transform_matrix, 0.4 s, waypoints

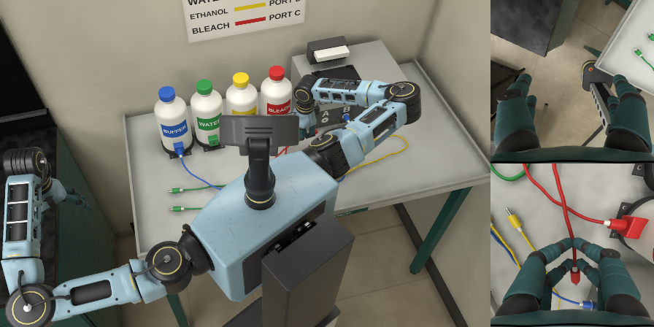R 350 -424 94, 1 1 -100, 96 -28 0, 0, tips 18 -5 132, 19 8 132, -19 13 132, -19 -5 131. L 409 366 316, 0 0 -100, 0 -100 0, 112, tips 19 66 131, 19 -66 131, -19 -66 131, -19 66 131. Base. Camera -389 349 1325, 50 -35 -79, -62 -79 -4
right matrix: 0.283 0.959 0.006 0.350 0.959 -0.283 0.012 -0.424 0.014 0.002 -1.000 0.094; gripper: 0.000; thumb: 0.018 -0.005 0.132; index: 0.019 0.008 0.132; middle: -0.019 0.013 0.132; ring: -0.019 -0.005 0.131
left matrix: 1.000 0.000 -0.003 0.409 0.000 -1.000 0.000 0.366 -0.003 0.000 -1.000 0.316; gripper: 0.112; thumb: 0.019 0.066 0.131; index: 0.019 -0.066 0.131; middle: -0.019 -0.066 0.131; ring: -0.019 0.066 0.131
base: 0.000 0.000 0.000

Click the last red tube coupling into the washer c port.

right matrix: 0.292 0.956 0.007 0.315 0.956 -0.292 0.009 -0.498 0.011 0.004 -1.000 0.036; gripper: 0.001; thumb: 0.018 0.028 0.106; index: 0.019 -0.038 0.090; middle: -0.019 -0.033 0.093; ring: -0.019 0.038 0.091
left matrix: 1.000 -0.001 -0.001 0.409 -0.001 -1.000 0.001 0.366 -0.001 -0.001 -1.000 0.316
